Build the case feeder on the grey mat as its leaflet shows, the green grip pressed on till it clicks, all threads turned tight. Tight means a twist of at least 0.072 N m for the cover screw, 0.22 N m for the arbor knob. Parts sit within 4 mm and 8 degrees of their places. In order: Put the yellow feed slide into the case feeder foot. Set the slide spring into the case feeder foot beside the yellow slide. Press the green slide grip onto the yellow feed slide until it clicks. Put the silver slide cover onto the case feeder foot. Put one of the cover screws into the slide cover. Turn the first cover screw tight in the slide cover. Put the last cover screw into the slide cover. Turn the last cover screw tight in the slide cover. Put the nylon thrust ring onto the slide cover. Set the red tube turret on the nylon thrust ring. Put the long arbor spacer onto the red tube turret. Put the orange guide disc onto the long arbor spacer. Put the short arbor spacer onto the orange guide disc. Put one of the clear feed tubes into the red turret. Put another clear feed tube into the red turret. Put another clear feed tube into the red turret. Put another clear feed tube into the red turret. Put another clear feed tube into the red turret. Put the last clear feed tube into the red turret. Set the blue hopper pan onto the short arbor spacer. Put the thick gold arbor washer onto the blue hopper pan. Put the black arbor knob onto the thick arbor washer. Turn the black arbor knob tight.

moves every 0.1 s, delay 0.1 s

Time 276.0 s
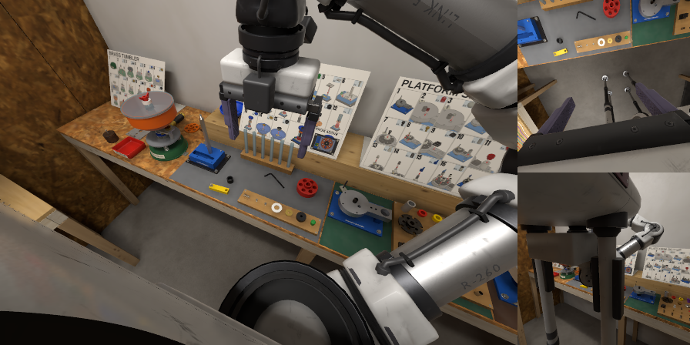C551 R503550311500600499593500463110e578530280

hold
R500497500
R500490500e500491500
R500482500e500482500
R500476500e500476500
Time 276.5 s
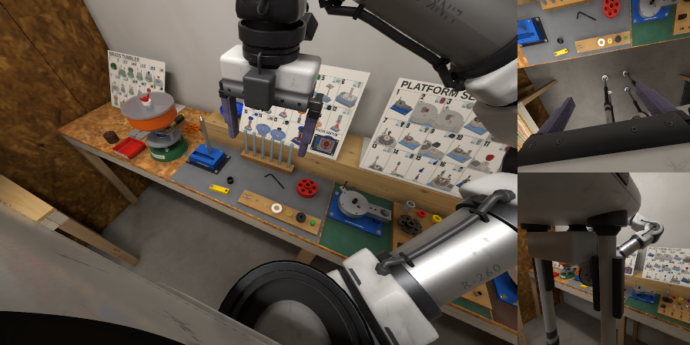C551 R503550311500600499593500463110e578529280

R500477500e500477500
R500480500e501479500
R500488500e501486500
hold
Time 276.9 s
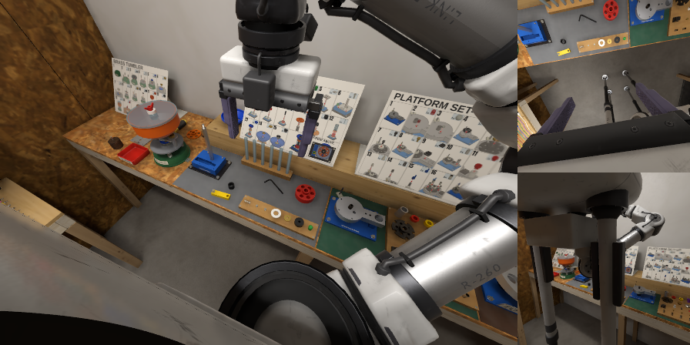C551 R503550311500600499593500463110e578530280

hold
hold
hold
hold
R497504505494507504500
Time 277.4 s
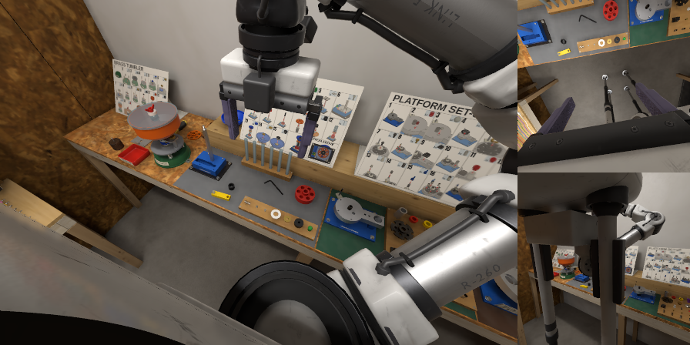C551 R503550311500600499593500463110e578530280

R492508509488515508496
R484513509480523511500
R477514505475528514493
R471513504470533516500e504519514
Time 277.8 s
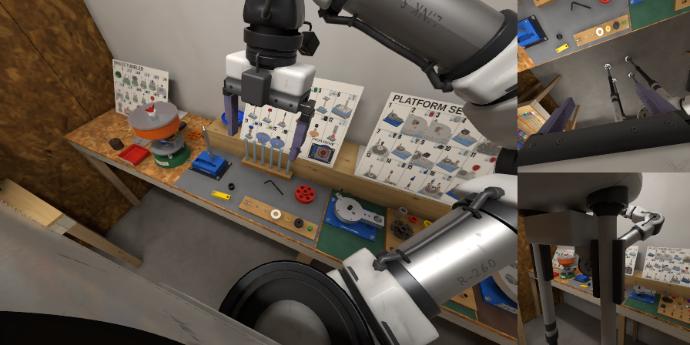C551 R500553314489598485584501446110e578530282

R467511505467536516489e506526516
R463508508464536515500e506522511
R461505510463536514496e506517505
R461502513462536513500e506516502
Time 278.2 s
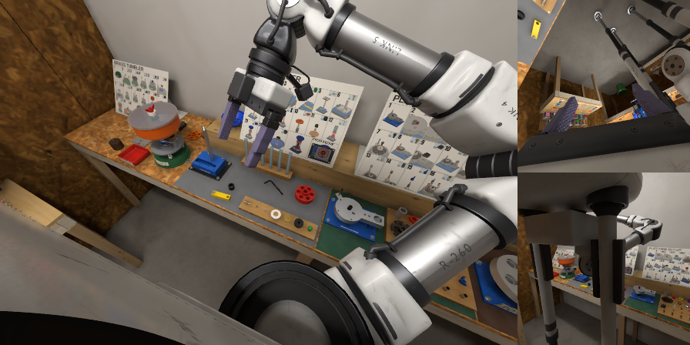C551 R484558316450574454545477414095e580539288

R462500516462535512496e507516500
R463498520461535510500e506514499
R464496523461534509496e505511498
R465497526461533508500e504508498
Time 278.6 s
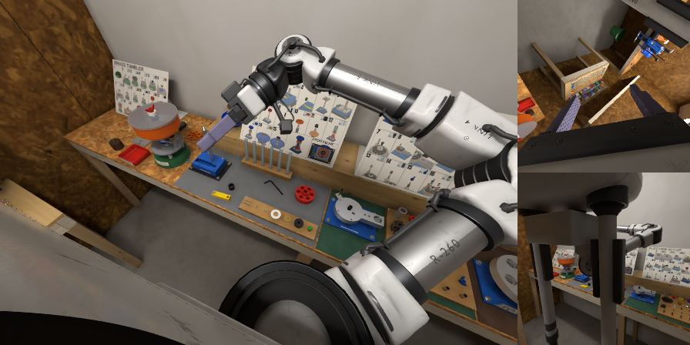C551 R469558324418538457509434425087e582545288

R467497529461533507497e503505498
R469498531460532506500e501501499
R472500533460532506496
R474502533461532505500
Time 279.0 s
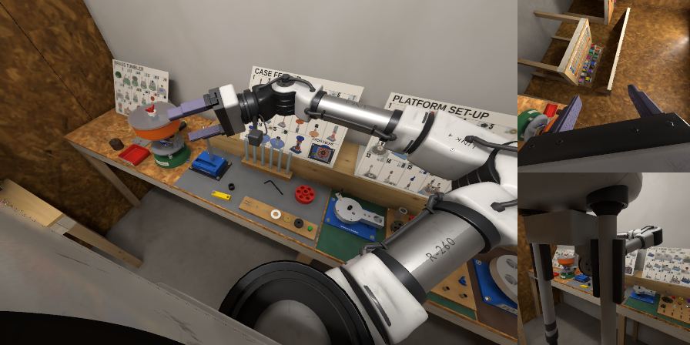C551 R455557336402512484492404473080e582546289

R476504533461531505496
R479507532461531504500
R482510532460531504496
R485512529461531504500
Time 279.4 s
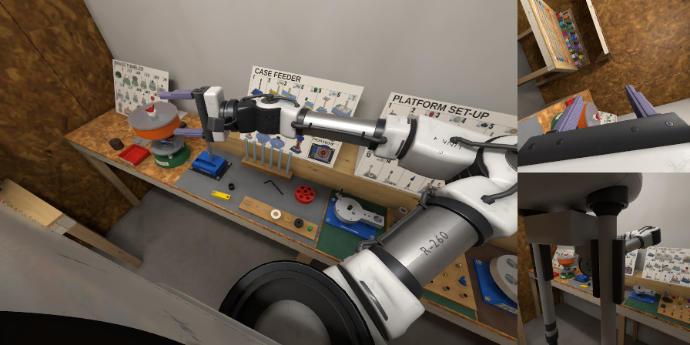C551 R446560350403509523499405531072e580545293

R487513526461531504497
R489515523462531503500
R491517520462532503496
R494518516463533503500
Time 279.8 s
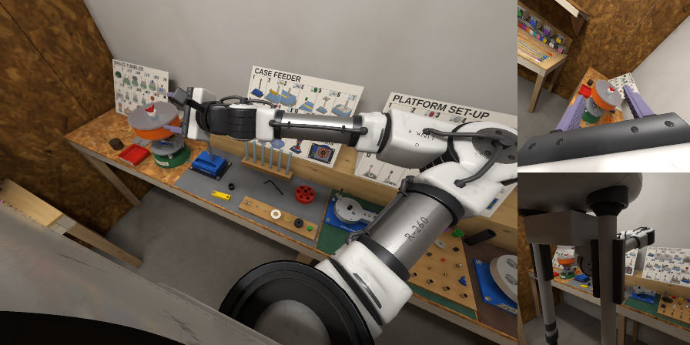C551 R441566361419526553527436572065e572546304

R496518512463533503496
R497517508464534502500e463491532
R499517504464535501497e458494532
R500517499465535501500e456501532
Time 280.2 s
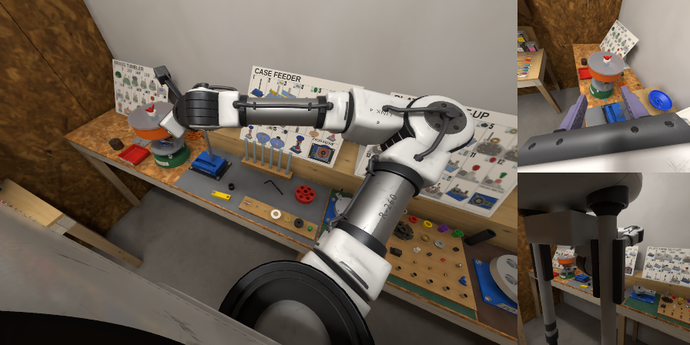C550 R439574366447556564565478573058e557544317

R500516494466536500496
R499513488468535499500e456494523
R499510484471532498496e458501521
R498507484477526497500e466503516
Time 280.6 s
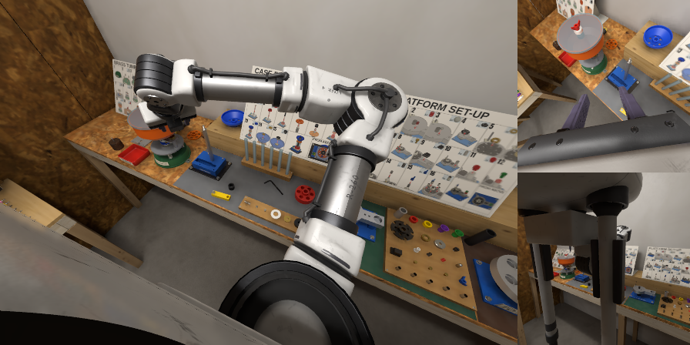C551 R440580363477584550593504536050e540543327

R498504487484519497500
R499501492492510498500
R500500497497504499500
hold
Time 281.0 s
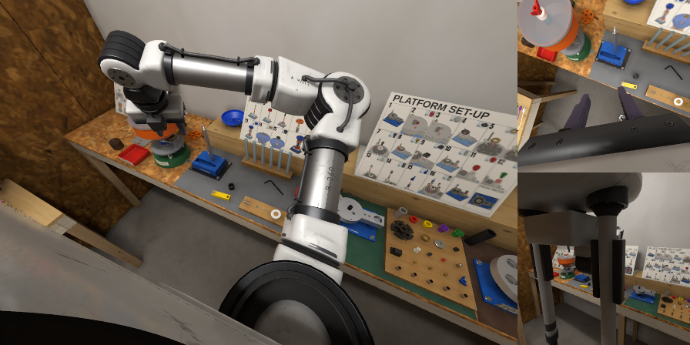C551 R439581358489593536599506513050e533542329

hold
R502513501499502500497
R506528501498504500500
R509543503496507499500e506517504
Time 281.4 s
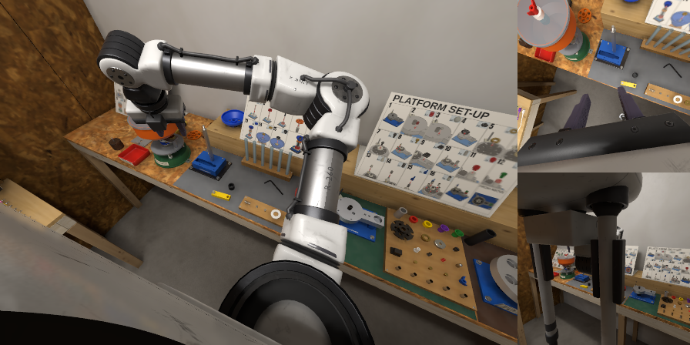C550 R439583358491593535599506511050e533543329

R511550504496509499490e505518504
R511554503495510499500e505522505
R512555503495510499495e505525505
R512555503495510499500e505525504
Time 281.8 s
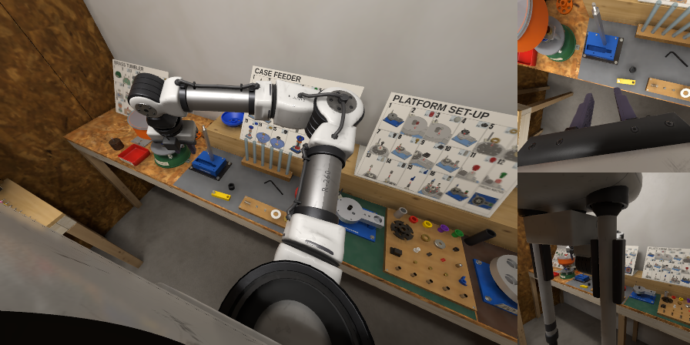C551 R443603359496595531600505499037e535551331

R512555503496510499495
R511555503496510499500
R511555503495510500495e501528503
R511554503495510500500e501528502
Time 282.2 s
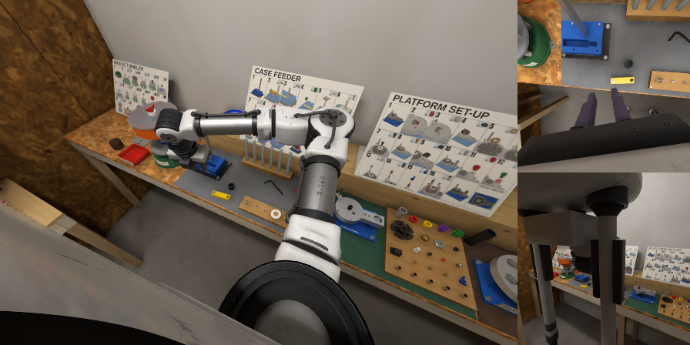C551 R449628361502597524598503482022e536565333

R511552503496510499497
R510543502497508499500
R507532502497505500500e499516500
R504516501499503500500
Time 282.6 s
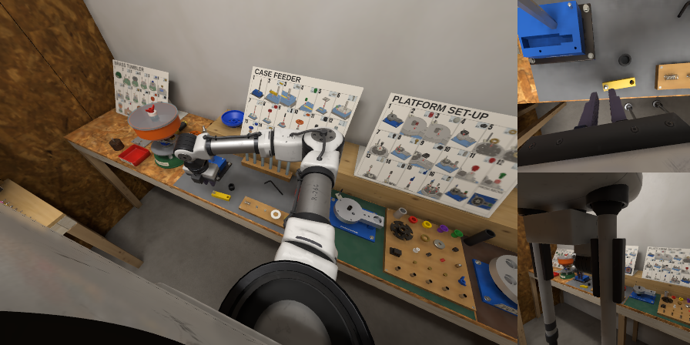C551 R453649362505598517595500470019e537576333

R501505500
hold
R500500500
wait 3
R499511500
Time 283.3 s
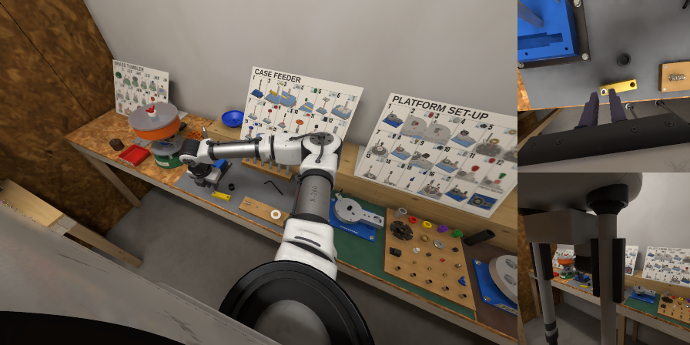C551 R454652362506598517595500468019e537576333

R498521501499500500500
R499523501
R500517501
R500509500
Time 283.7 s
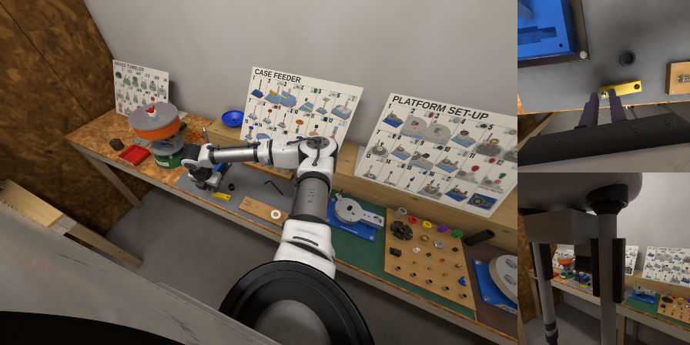C551 R453659362506599516595500468019e535581333

hold
R500500500
R500500500500500500494
hold
hold
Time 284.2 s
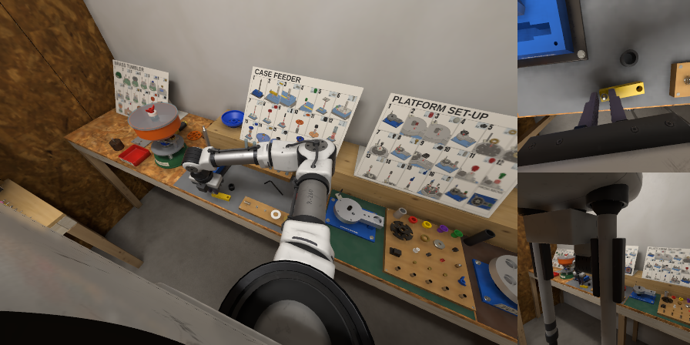C551 R453660362506599516595500468019e535582333

hold
R500500500500500500496
hold
R500500500500500500497
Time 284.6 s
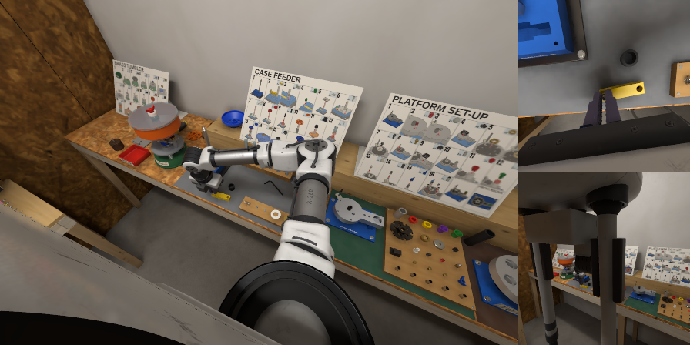C551 R453660362506599516595500468008e535582333

hold
hold
hold
R501490500500500500497e500490501
R501480502500500500504
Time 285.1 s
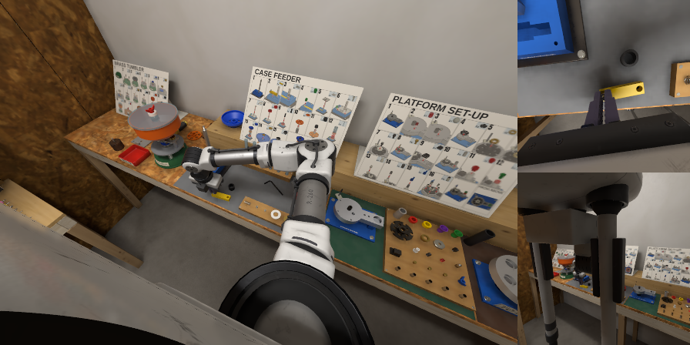C551 R453659362506599516595500468005e535580334

R503472510
R505471519500501500500
R508471529
R509473533500501500500
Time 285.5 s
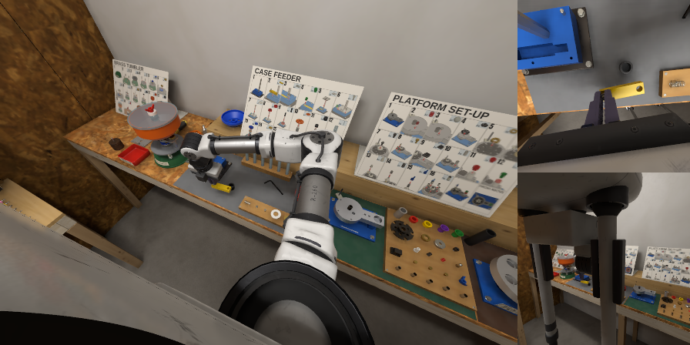C551 R455648367506599516595500467006e536575333

R508478529e497488501
R505484521e497490501
R503491512e497493501
Re500499500
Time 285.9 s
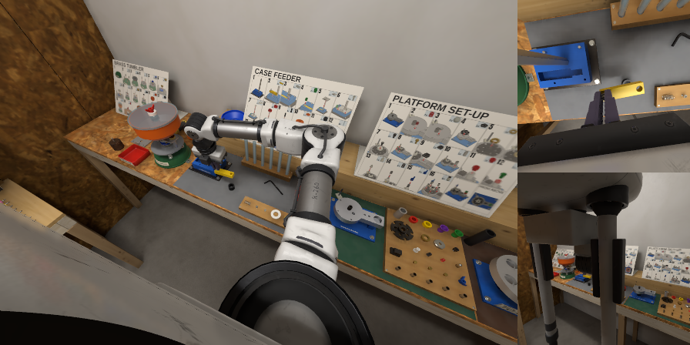C551 R458640378506599516594500467006e536571334

hold
R500500499500501500500
hold
hold
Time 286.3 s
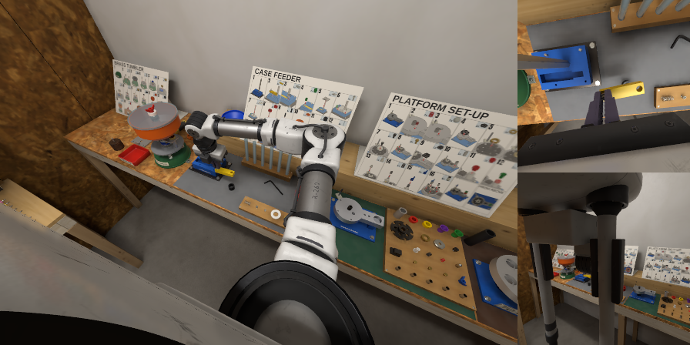C551 R458640378506599516594500466006e536571334

hold
B498504499
B495510498
B492518496
B489525495
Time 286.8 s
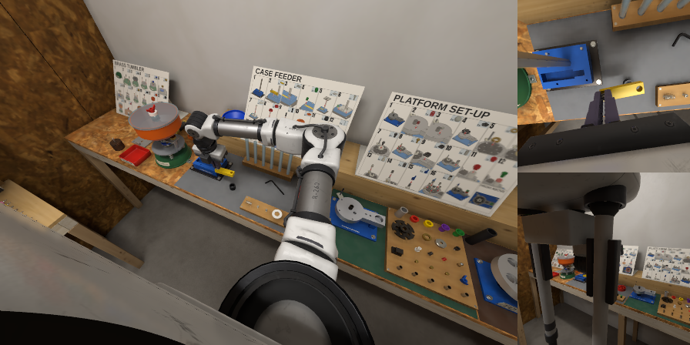C551 R458640378506599516594500466006e537571334

B487532493
B484536492
B483540492
B482541492
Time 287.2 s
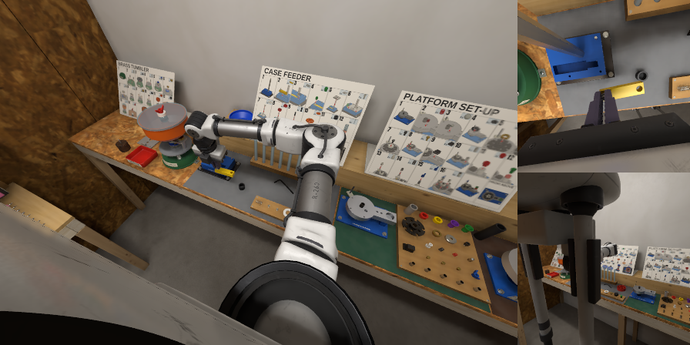C551 R458640378506599516594500466006e536571334

B482542491
B482541491
B483538492
B485534493
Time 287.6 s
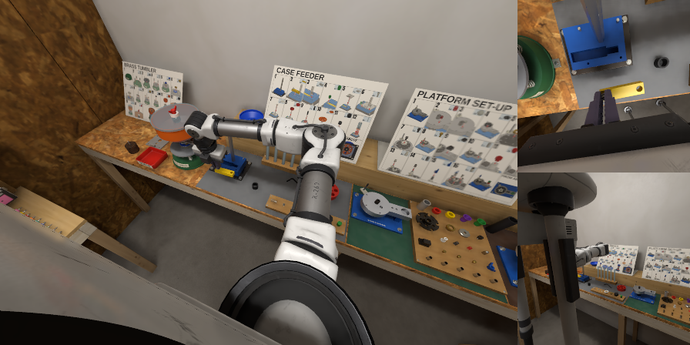C551 R458640378506599516594500466006e536571334

B487529494
B490523495
B493516496
B497508498
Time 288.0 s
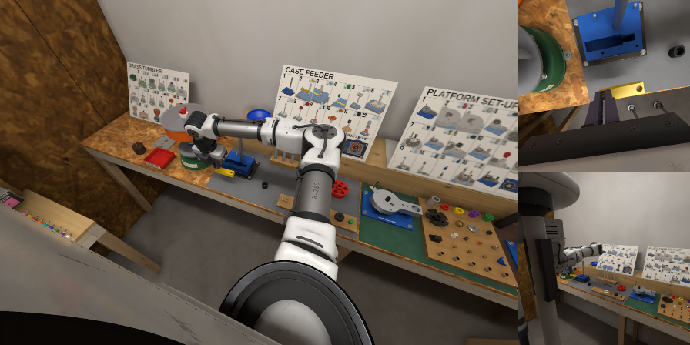C551 R458640378506599516594500466006e536571334

hold
hold
hold
hold
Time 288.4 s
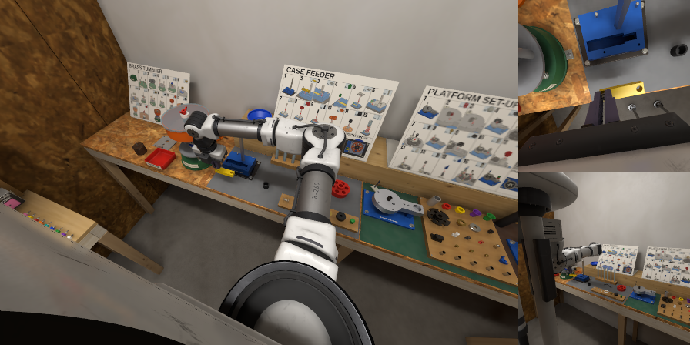C551 R458640378506599516594500466006e536571334

R500500501
R503502509
R506503520500501500500
R509505531
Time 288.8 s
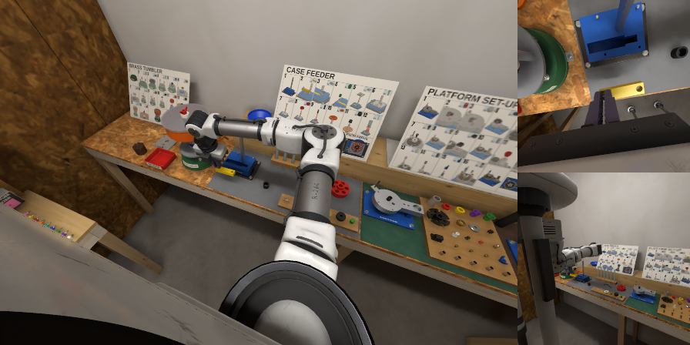C551 R459641382506599516594500465006e535572334

R511506538500502500500e490505504
R512507542e489504503
R511507540501501500500e485504505
R508510529
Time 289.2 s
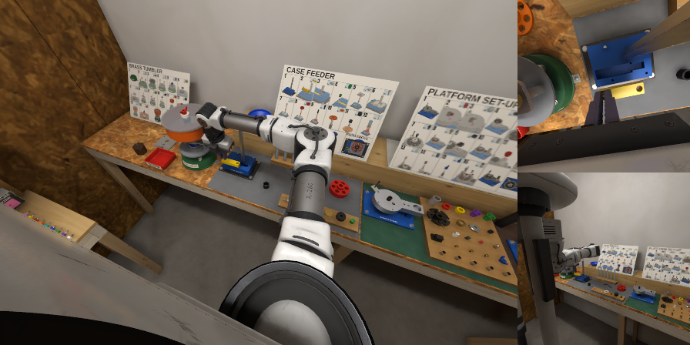C551 R463643397506599515593500464006e532573335

R504513517
R503510507
hold
hold
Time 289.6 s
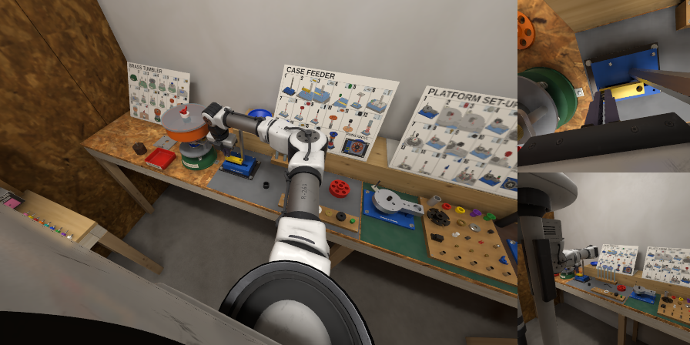C551 R465647403506599516593500463006e529576336

hold
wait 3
R499504501500501499500
R498507501
R498507500
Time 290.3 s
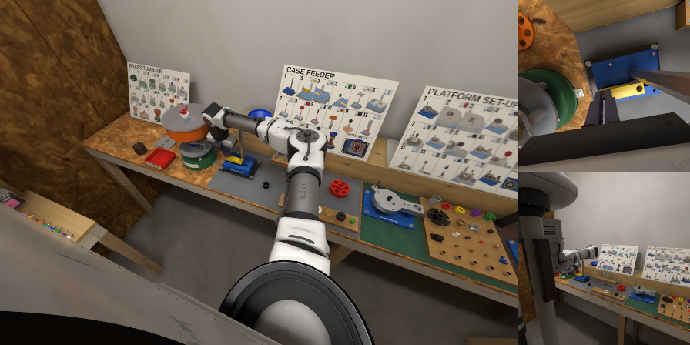C551 R465648403507598516593499463006e528576336

hold
R501503500
R501505501
R500507501
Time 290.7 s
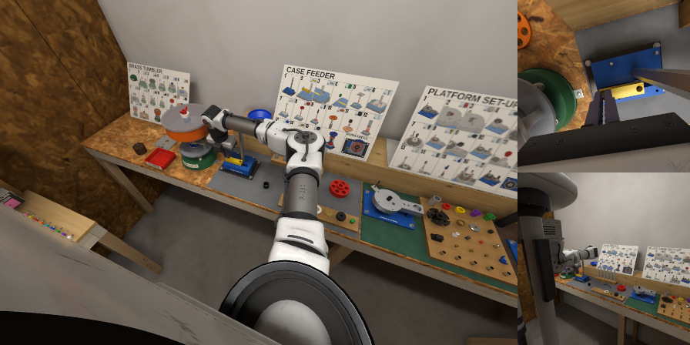C551 R464650403507598516593499463006e528578336

R500508500
R500509500
R500508500
R500505500
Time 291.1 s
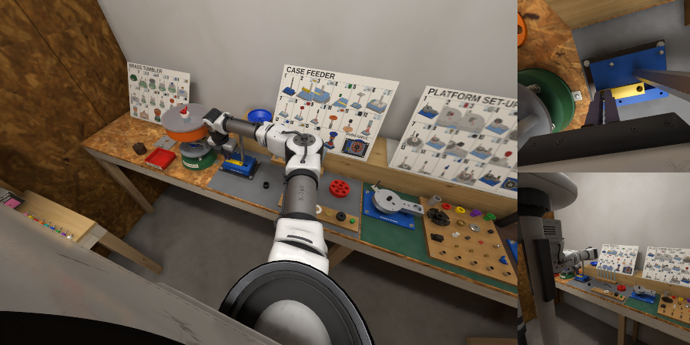C551 R464653403507598516593499463006e527580336

R500502499
hold
hold
R500500500499501500514
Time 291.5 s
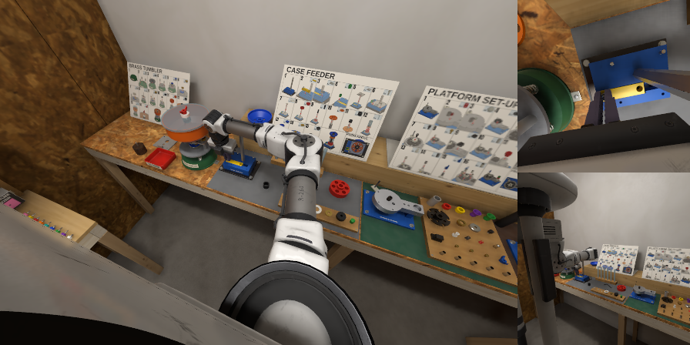C551 R464654403507598516593499463006e527580336

hold
R500501500500500500500
hold
R500500500
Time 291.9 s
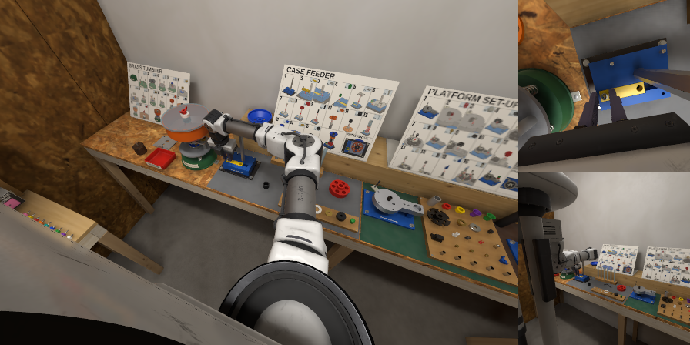C551 R464654403507598516593499462020e527580336

hold
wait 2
R500489497
R502479492500500500505e508485499
R509479479501500500500
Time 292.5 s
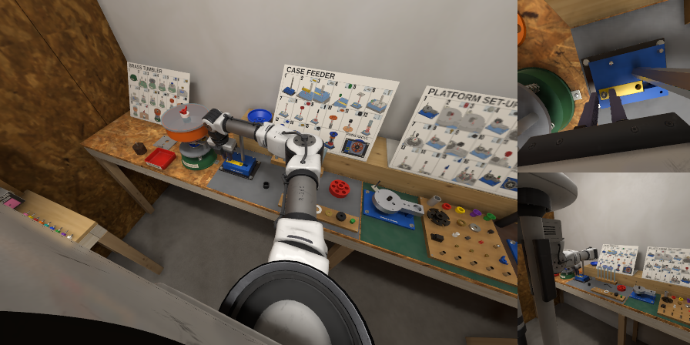C551 R465650402507598516593499462020e529578336

R517488466501500499510
R523497457502500499500e542492485
R526500454502500499504e543492482
R529502452502500499500e543494479
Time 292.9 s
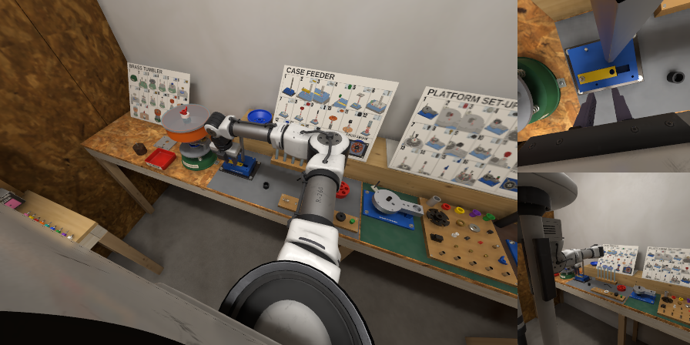C551 R473647386508598519593499463034e545574330

R531502454502500499500e543494476
R537503460502500499500e543495473
R543503466503500499500e542494469
R549503473504500498500e541492466
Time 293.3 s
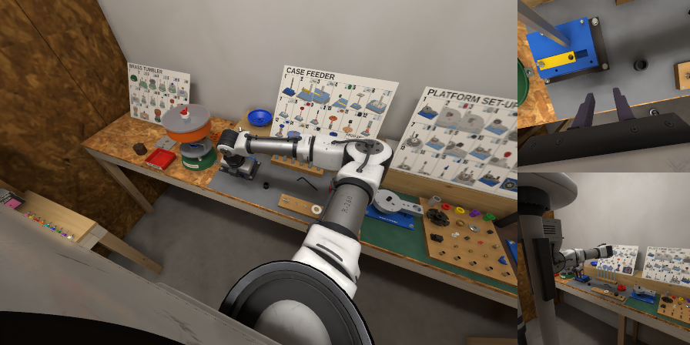C551 R488648369509597523593500463034e562571319

R552504477504500498503e540493462
R553502481504500498500e538492459
R553505481504500498500e537494455
R553503482505500498500e534492452
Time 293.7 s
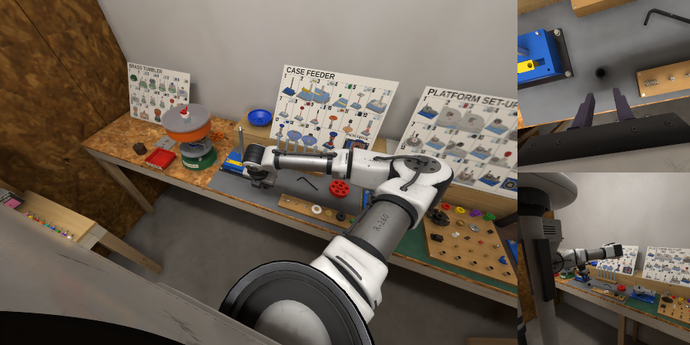C551 R509649360512595529593500463034e578568302

R551503482505500498500e529492452
R541503484503500498500e522493460
R530501489502500498500
R517501495
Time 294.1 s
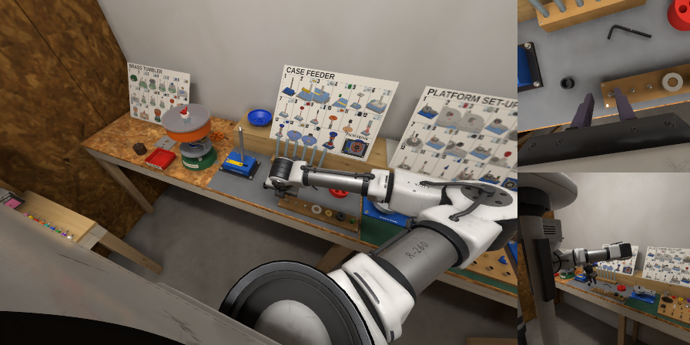C550 R525651354514593534593500463037e587567288

hold
hold
hold
hold
hold
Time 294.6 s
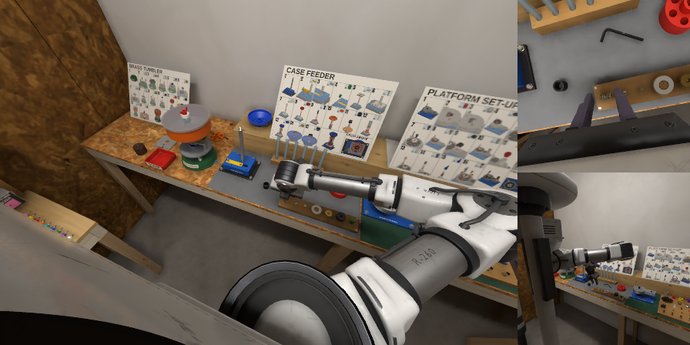C551 R528651353514593535593499463037e589566284

hold
R500511500500501501500
R499521501500502501500
R499523501
R500517500
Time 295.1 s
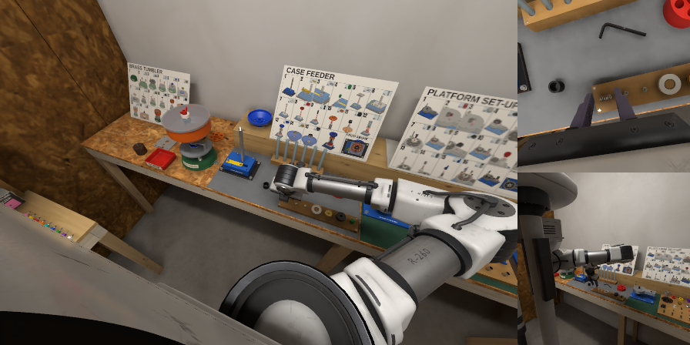C551 R528657354514593534592500461037e588571285

R500510499e499505502
Re499499502
hold
R500500500500500500497
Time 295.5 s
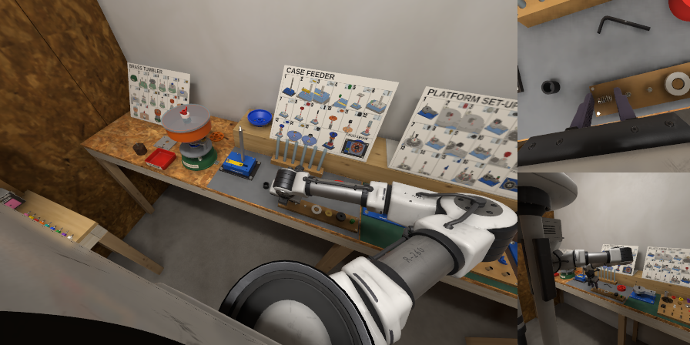C551 R528660354514593534592500461037e588572286

hold
hold
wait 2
R500500500500500500497
hold
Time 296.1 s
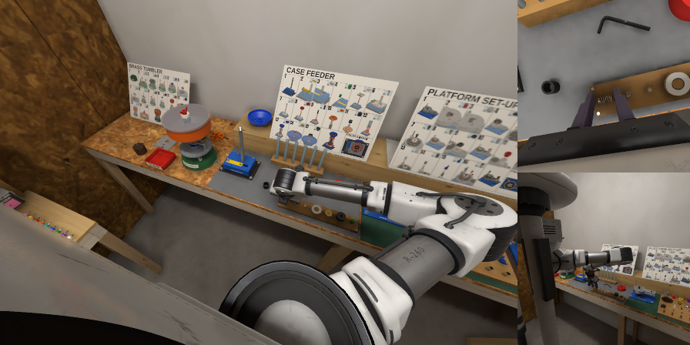C551 R528660354514593534592500461031e588572286

R500500500500500500497
hold
R500500500500500500497
hold
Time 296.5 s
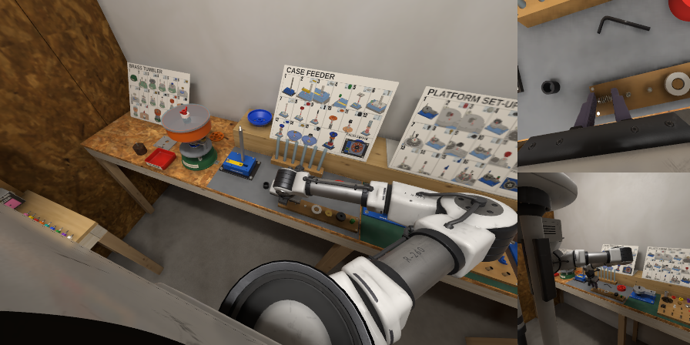C551 R528660354514593534592500461025e588572286

R500500500500500500497
hold
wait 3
R499488501
R495478504
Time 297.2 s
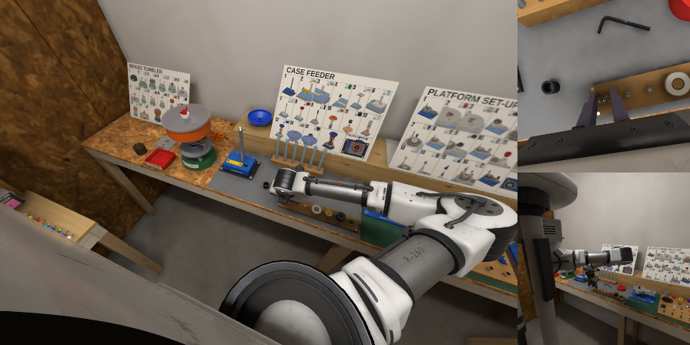C551 R528658354514593534592500461024e588571286

R485477515
R474485526e483496533
R465491535500499500500e474500544
R461494538e471503545
